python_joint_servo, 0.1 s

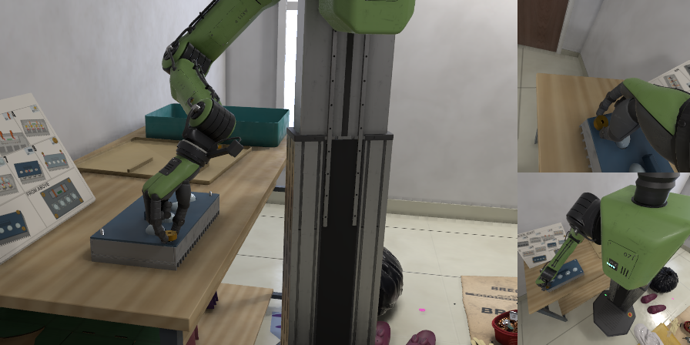R joints -27 42 109 -71 86, 314 -441 69, 0 0 -100, 47 -88 0, 7, tips 5 31 124, 25 62 125, 6 45 69, -10 42 62. Torso joints 843. Base. Camera 1254 -411 461, -95 14 -28, 14 99 2
arm.servo_j([-0.473, 0.740, 1.900, -1.234, 1.499])
arm.gripper.move(0.007)
arm.move_thumb(0.005, 0.031, 0.124)
arm.move_index(0.025, 0.062, 0.125)
arm.move_middle(0.006, 0.045, 0.069)
arm.move_ring(-0.010, 0.042, 0.062)
torso.move(0.843)
base.move(0.000, 0.000, 0.000)

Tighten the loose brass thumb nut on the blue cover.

arm.servo_j([-0.472, 0.738, 1.901, -1.236, 1.498])
arm.gripper.move(0.000)
arm.move_thumb(0.016, 0.039, 0.122)
arm.move_index(0.018, 0.055, 0.123)
arm.move_middle(0.006, 0.045, 0.068)
